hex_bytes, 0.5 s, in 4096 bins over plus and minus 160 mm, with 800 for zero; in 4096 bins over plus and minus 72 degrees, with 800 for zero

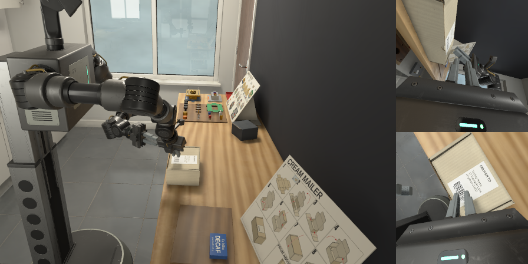R -71 631 1156, 17 85 50, 95 0 -32, 12. L -173 611 1233, 86 5 -51, 6 -100 0, 15. Base. Camera 746, 2 41 91, 100 -4 0

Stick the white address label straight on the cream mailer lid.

6808FC3E97FC80A7FE7448BD96E6617FD7FF7FC748800800800
